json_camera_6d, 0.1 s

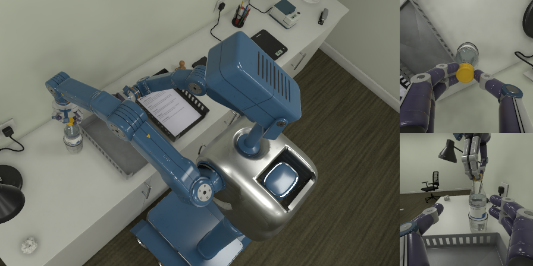R -404 -87 1463, -67 56 -49, -71 -67 20, 78, tips 0 -48 145, 12 47 146, -12 47 146. L -521 -51 1364, -19 48 85, -96 8 -26, 22, tips 0 19 145, 12 -20 146, -12 -19 146. Camera 1501, 23 -48 -85
{"right": {"position": [-0.404, -0.087, 1.463], "rotation": [0.214, -0.485, -0.848, -0.714, -0.670, 0.203], "gripper": 0.078, "thumb": [0.000, -0.048, 0.145], "index": [0.012, 0.047, 0.146], "middle": [-0.012, 0.047, 0.146]}, "left": {"position": [-0.521, -0.051, 1.364], "rotation": [0.196, 0.872, -0.449, -0.962, 0.082, -0.261], "gripper": 0.022, "thumb": [0.000, 0.019, 0.145], "index": [0.012, -0.020, 0.146], "middle": [-0.012, -0.019, 0.146]}}

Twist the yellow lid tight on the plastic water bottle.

{"right": {"position": [-0.403, -0.087, 1.463], "rotation": [0.215, -0.485, -0.848, -0.714, -0.670, 0.203], "gripper": 0.078, "thumb": [0.000, -0.048, 0.145], "index": [0.012, 0.047, 0.146], "middle": [-0.012, 0.047, 0.146]}, "left": {"position": [-0.524, -0.046, 1.375], "rotation": [0.195, 0.874, -0.445, -0.961, 0.080, -0.264], "gripper": 0.007, "thumb": [0.000, -0.004, 0.134], "index": [0.012, 0.000, 0.138], "middle": [-0.012, 0.000, 0.138]}}
